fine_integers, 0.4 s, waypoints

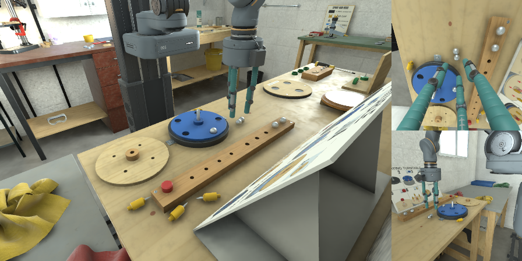R 548 -22 925, 0 0 -100, 67 74 0, 45. Base. Camera 911 -472 1213, -66 52 -54, 63 77 -3
54799,-2243,92491,11327,29291,-24,4549,0,0,0

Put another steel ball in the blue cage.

54689,-946,92054,12384,28863,-47,4553,1,0,-1
